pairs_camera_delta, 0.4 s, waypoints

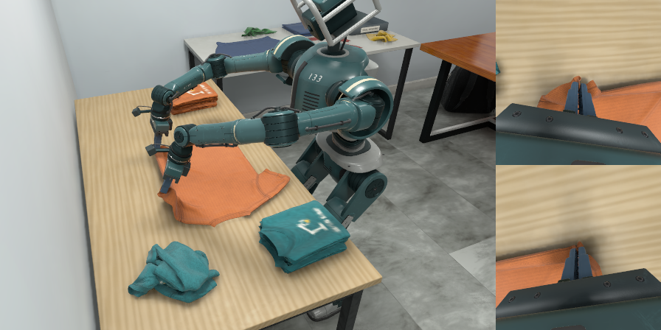R -344 -70 1480, -21 84 50, -38 -54 75, 4. L -260 72 1223, -42 75 51, -4 -57 82, 4. Base. Camera 1619, 0 -82 -57

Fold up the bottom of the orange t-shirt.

R: position x=+17 y=-12 z=+1 rotation rx=-2.4 ry=-3.3 rz=+4.8 grip=+1 | L: position x=+35 y=-23 z=+0 rotation rx=-0.5 ry=-8.5 rz=-3.4 grip=-4 | base forward=+0 left=+0 turn_left=+0.0
